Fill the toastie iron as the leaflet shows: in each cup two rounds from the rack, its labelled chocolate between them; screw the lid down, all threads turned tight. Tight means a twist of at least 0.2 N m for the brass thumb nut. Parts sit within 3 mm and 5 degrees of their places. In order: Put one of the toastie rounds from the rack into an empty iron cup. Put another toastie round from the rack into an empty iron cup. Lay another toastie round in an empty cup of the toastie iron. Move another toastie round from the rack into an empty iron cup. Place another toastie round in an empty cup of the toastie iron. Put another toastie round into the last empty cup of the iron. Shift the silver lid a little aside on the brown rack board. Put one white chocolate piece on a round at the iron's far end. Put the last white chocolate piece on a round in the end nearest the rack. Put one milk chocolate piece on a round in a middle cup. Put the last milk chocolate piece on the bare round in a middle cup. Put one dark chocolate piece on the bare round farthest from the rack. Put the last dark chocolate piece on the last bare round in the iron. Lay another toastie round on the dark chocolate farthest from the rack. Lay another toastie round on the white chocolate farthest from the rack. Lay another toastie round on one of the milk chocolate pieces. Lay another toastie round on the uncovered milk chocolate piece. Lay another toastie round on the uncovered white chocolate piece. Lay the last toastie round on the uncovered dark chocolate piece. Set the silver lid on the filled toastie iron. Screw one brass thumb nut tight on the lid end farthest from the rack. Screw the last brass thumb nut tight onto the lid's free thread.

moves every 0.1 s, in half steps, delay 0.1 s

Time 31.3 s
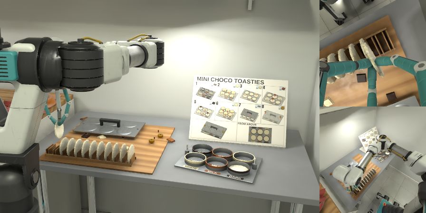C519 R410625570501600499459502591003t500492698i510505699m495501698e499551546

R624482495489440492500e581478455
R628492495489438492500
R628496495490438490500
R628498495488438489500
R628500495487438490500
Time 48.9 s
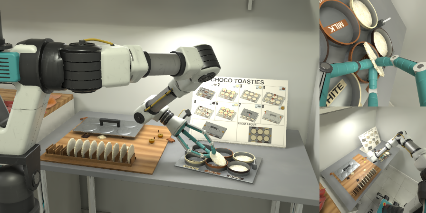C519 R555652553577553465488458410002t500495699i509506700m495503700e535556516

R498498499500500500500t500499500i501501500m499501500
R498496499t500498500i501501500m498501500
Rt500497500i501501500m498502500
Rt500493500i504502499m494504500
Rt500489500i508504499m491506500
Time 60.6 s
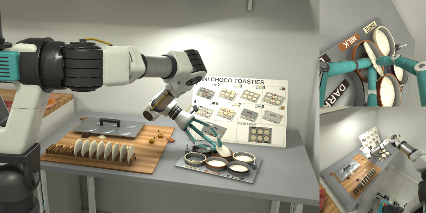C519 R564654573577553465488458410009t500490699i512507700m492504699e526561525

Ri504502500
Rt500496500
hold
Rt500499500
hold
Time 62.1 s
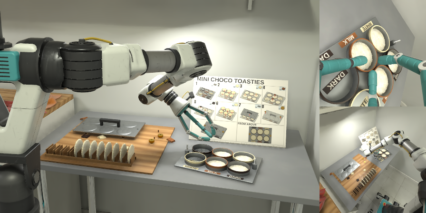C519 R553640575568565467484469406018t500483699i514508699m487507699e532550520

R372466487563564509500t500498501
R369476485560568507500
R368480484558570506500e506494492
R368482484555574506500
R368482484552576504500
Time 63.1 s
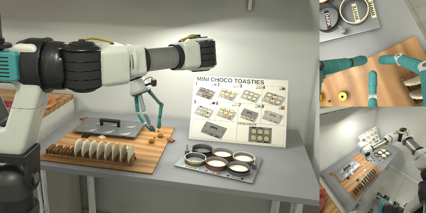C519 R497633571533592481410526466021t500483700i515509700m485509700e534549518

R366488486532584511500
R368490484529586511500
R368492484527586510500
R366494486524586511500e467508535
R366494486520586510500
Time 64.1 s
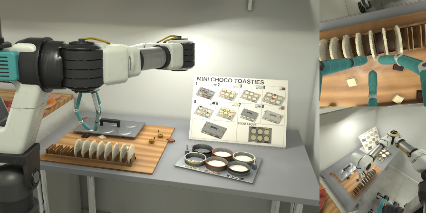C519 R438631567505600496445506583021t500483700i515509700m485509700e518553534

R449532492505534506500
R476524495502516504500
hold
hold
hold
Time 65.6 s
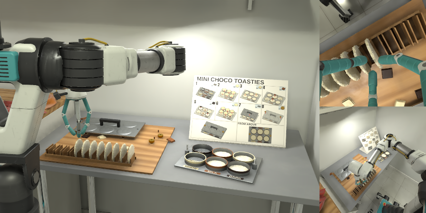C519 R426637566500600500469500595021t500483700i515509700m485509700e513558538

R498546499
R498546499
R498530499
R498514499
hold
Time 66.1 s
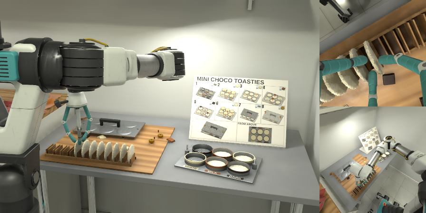C519 R426646566500600500469500595021t500483700i515509700m485509700e512563537

Rt500503500i497498500m503498500
Rt500505500i495497500m505497500
Rt500505500
Rt500505500i495497500m505497500
Rt500505500i495497500m505497500
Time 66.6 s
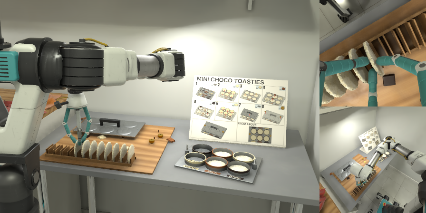C519 R426646566500600500469500595012t500487700i511506700m490506700e512563537

Rt500505500i499499500m505497500
Rt500506499m501500499
Rt500504498i492496497m506498497
Rt500504498i488493495m508497497
Rt500502498
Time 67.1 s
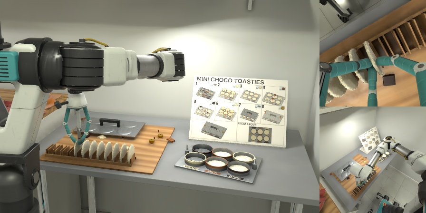C519 R426646566500600500469500595004t500493699i510506700m494503699e512563537

Rt500504499i491494497
Ri491495497m507499498
hold
hold
R497478498
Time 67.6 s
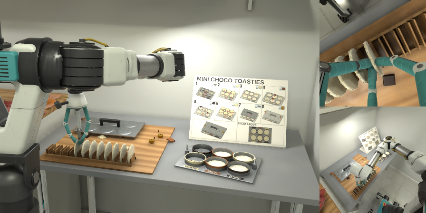C519 R426646566500600500469500595002t500493699i509505700m495502699e512563537

R498452499
R504418498501494498500e510452500
R516396499500486497500e515436496
R544398498495462494500
R571414495490438490500
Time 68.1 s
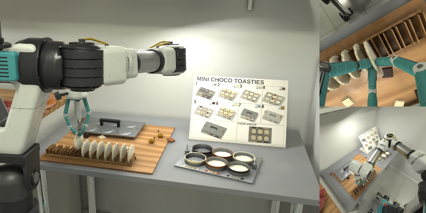C519 R427635566501600500466500594002t500493699i509505700m495502699e514556537

R594448495487418488500i490494496m507500498
R604474495488410486500
R608492495486406485500
R609498494484404485500
R609502494479404485500e540490460
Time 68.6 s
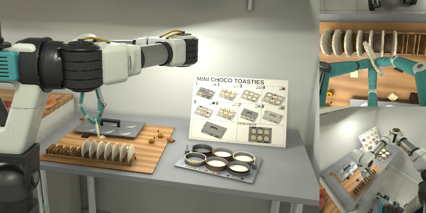C519 R447624565510599495421511561002t500493699i509505700m495503699e523548530

R608506493476406485500e536490462
R606508494472408484500
R606510494470408483500
R605512496466408482500
R605514496463410483500e522488474
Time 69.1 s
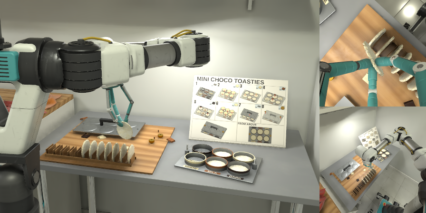C519 R473625563526596490404525492002t500493699i509505700m495503699e531546522

R604516495460412483500e514478481
R604516495458414483500e514468481
R606518494452416484500e508470486
R606518494448418483500e511484486
R606520494444420486500e510498487
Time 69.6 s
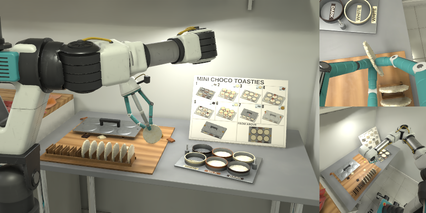C519 R497629562545588485434522428002t500493699i509505700m495503699e534542517

R604524495441422486500e506508492
R604524495439424485500
R600528492439428482500
R593542492438434476500
R581556495443442470500
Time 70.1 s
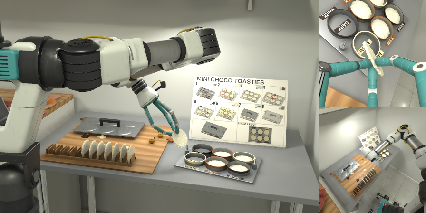C519 R524634561566572480491482402002t500493699i509505700m495503699e535543516

R554560495457460468500
R527554497473476473500
R507534498489490482500
hold
hold
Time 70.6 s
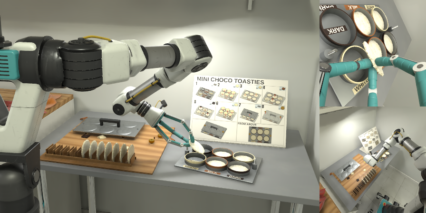C519 R535644560582553481507457410002t500493699i509505700m495503699e529550523

hold
R498510499
R498522499
R498532499
R497534498
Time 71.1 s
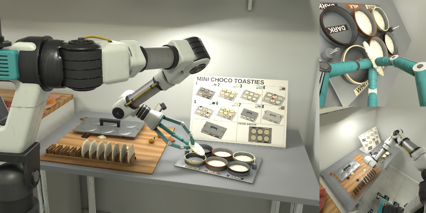C519 R535647560583552481507457410002t500493699i509505700m495503699e528553525

R498532496
R498528496t500502499i492495497m505500499
R500518497t500501500i497498499m502500500
R498508499t500499500i501500500m499500500
Rt500499500i501501500m499501500
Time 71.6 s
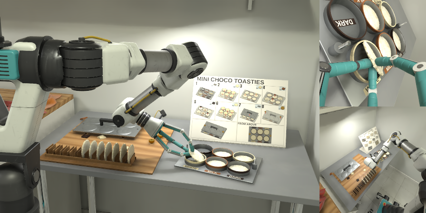C519 R535654560583552481506457410003t500493699i510506700m494503700e526556526

Rt500498500i501501500m498501500
Rt500497500i502501500m498502500
Rt500494500i504502499m494504500
Rt500490500i507504499m491506500
Ri505502499
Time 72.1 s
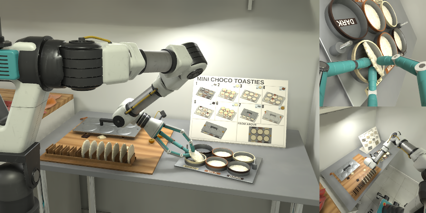C519 R535654560583552481507457410014t500487699i513508700m489506700e526556526

Ri502501500
hold
hold
R487488500
R478480503
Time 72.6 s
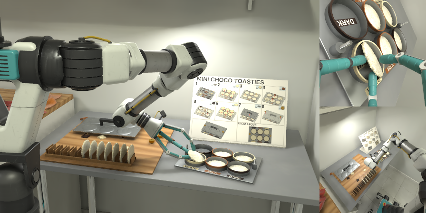C519 R535654560583552481507457410026t500481699i517510700m483509700e526556526

R469470505
R469460505502500501500t500502500i498499500m502499500
R472440501506502512500t500504499i494497498m506497498
R473422500513510522500t500501500i499499500m502499500
R457420501531526528500
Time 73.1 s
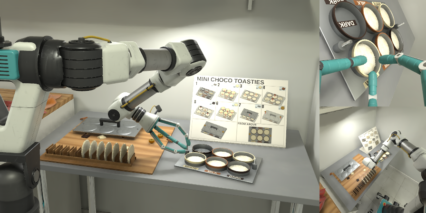C519 R529646561581556482508459409018t500484699i513508699m487508699e528550524

R437434501547544530500t500499501i502501501m498501501
R420454500558560526500
R413468500562568521500
R408478499562572516500
R408480499559574514500e505496496
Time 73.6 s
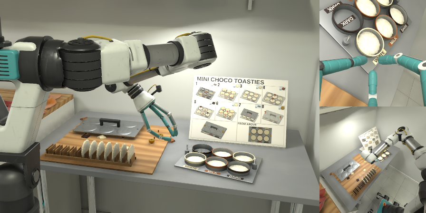C519 R515636562563576482482491402021t500483700i515509699m485508700e533546518

R406482500556576514500e498498503
R406482500554578515500e498496503
R406482500549580514500
R407486498546584515500
R407486498541586515500
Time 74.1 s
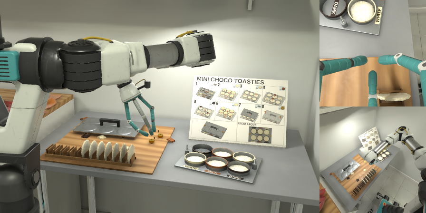C519 R494634562545588487432524431021t500483700i515509699m485508700e533546519

R407488498540586517500
R406488500535588516500e493502510
R406488500532588517500e493504510
R406490500530590517500e486502515
R404492499526592515500
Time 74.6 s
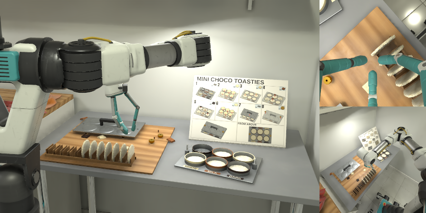C519 R471632563525596491403525502021t500483700i515509699m485508700e530547523

R404494499522594514500
R404494499519594514500
R404496499516594515500
R404498499515594514500
R407506498514590515500e472518524
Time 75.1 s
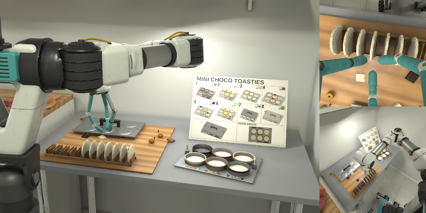C519 R449631564510599495427510567021t500483700i515509699m485508700e524549529

R414516498512584514500e475522521
R437528498509562512500
R460534497505540506500
R481526499
R491512498502508501500
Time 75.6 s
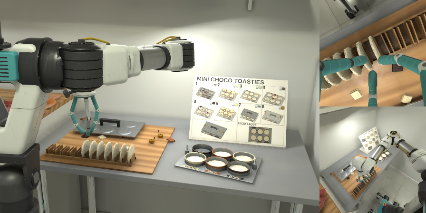C519 R434636564501600499467501595021t500483700i515509699m485508700e519554533

hold
hold
R498498499
R498502499
R498516499
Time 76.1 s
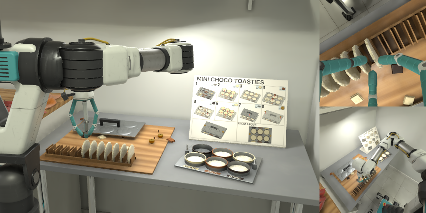C519 R434637564500600500469500595021t500483700i515509699m485508700e519555533

R498534499
R498546499
R500546497
R500530497
hold
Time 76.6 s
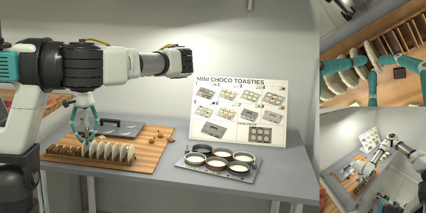C519 R434646564500600500469501595021t500483700i515509699m485508700e518560533

hold
Rt500503500i498499500m503498500
Rt500506500i496498500m505497500
hold
Rt500506500i496497500m505497500
Rt500506500i496497500m505497500
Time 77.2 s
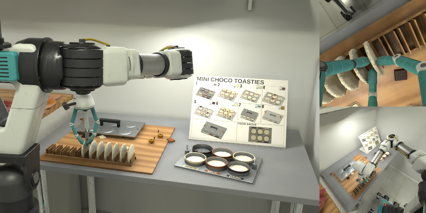C519 R434646564500600500469500595011t500488700i511507699m490506700e518560533

Rt500506500i496497500m505497500
Rt500501500i500500499m505497500
Rt500503499i496498499m503499499
Rt500507497i490494496m507497496
Ri491495497m507497496
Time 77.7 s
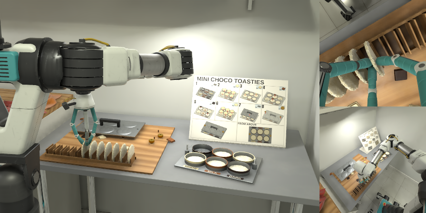C519 R434646564500600500469500595004t500493700i511506700m494503700e518560533

Ri491495497m508496497
Rm507497498
hold
Ri492494497
hold
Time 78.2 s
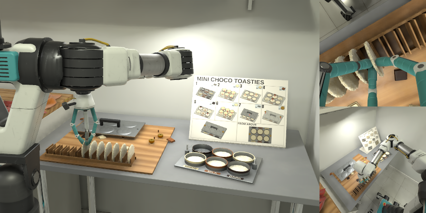C519 R434646564500600500469500595002t500494699i509506700m495502699e518560533

hold
R498478499
R498452499
R500418500500498500500e508450499
R509394502498492499500
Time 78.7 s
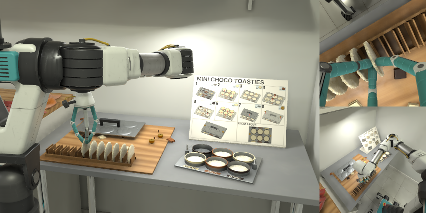C519 R434642564500600500469500595002t500494699i510506700m495502699e519556533

R535388506494472498500
R566400512489450494500
R597434517484430491500
R616464521482416491500
R624488525479410492500
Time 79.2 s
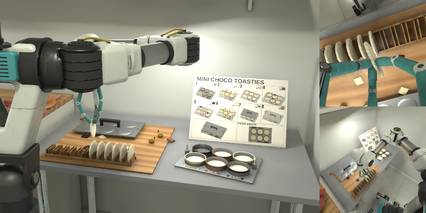C519 R447622566504600494441507581002t500494699i510506700m495502699e526545527

R628498525476406492500e528494469
R628506525473406493500e525498473
R627508524470406493500e516500482
R625514523466408492500e511506488
R625514526463410493500e502506497
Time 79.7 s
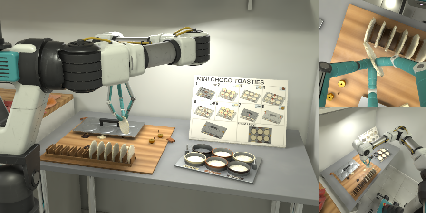C519 R476623571517597482405521522002t500494699i510506700m495502699e531545522

R624520525459410495500e496494505
R624522525455412497500e490476510
R624524525453414500500e482470517
R624522525449416502500t500504499i491494496e477472521
R622526523445420504500e471488529
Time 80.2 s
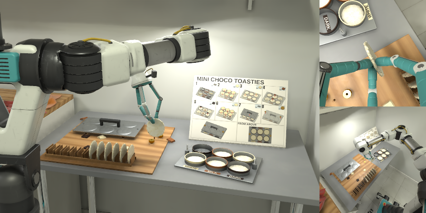C519 R502627575533589469411519459002t500494699i510506700m495502699e529542523

R622530523442422504500e469506532
R623534526438424506500e464526538
R619534524436428505500e460538540
R609550518434436498500e444554548
R591562518436444492500
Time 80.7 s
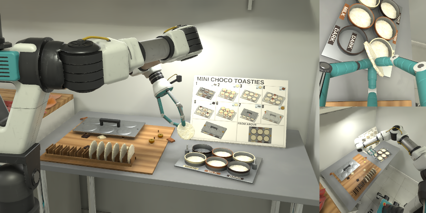C519 R533634580552572455453481414002t500494700i509505699m495502699e520546533

R559564514450460487500
R530556507466476485500
R509536502484488488500e463560520
hold
hold
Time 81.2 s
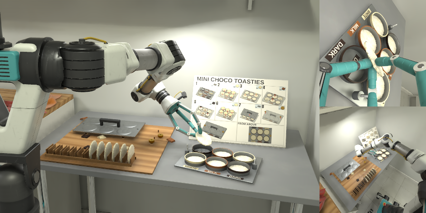C519 R545644582568553449470457415002t500494700i509505699m495502699e509559540

hold
Ri492494497m507497497
hold
hold
R498496496
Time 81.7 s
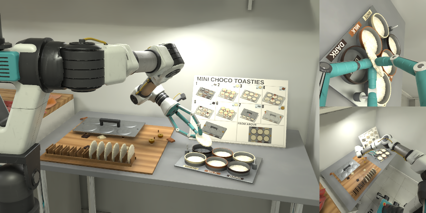C519 R545645582569553450470457415002t500493700i509505700m495502699e509559540

R499496494
hold
hold
hold
R497508498
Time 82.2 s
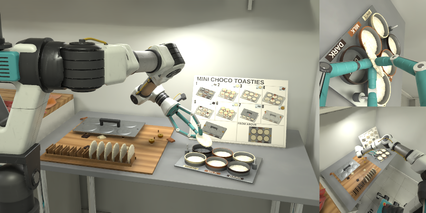C519 R545645582569553450470458415002t500493700i510505700m495502699e510559540

R496520499
R496530499
R496532499
R497532498
R497528498500502500500t500504499i494495498m505498498
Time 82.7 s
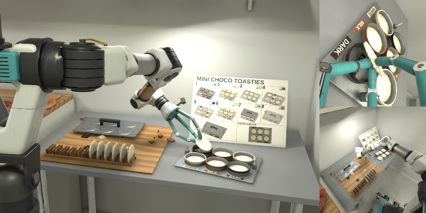C519 R545651582568553450470457415002t500493700i510505700m495502699e507563541

R497518498t500501499i498498499m502499499
Rt500499500i501500500m499500500
Rt500499500i501501500m499501500
Rt500498500i501501500m498501500
Rt500497500i502501500m498502500
